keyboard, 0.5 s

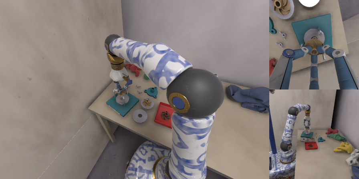R -78 414 391, 0 100 0, -99 0 -16, 15, tips 0 -15 146, 13 8 146, -13 8 146. Base. Camera 553, 0 73 68, 100 0 0

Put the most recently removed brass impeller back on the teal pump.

> f11 w1 x15
